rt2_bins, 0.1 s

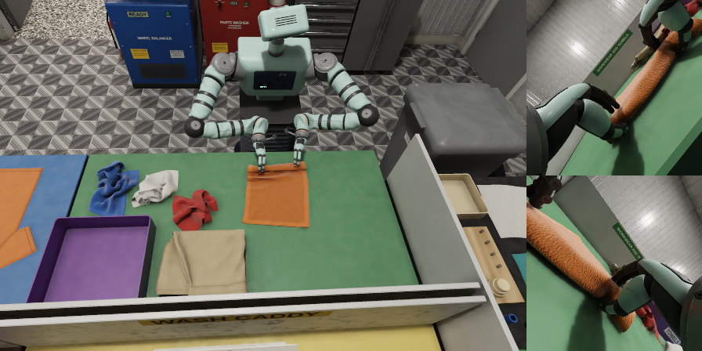R 484 -73 824, 60 -7 -80, 80 2 60, 32, tips 13 19 104, 18 63 105, 4 64 105. L 457 92 822, 59 -7 -80, -78 19 -59, 30, tips 13 -20 104, 18 -63 106, 4 -64 105. Base. Camera 1321 -165 1953, -58 7 -81, 6 100 5

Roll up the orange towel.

0 128 128 128 127 125 128 166 128 128 128 128 128 128 128 128 128 129 128 128 127 125 128 173 128 127 128 128 128 128 128 128 128 128 128 128
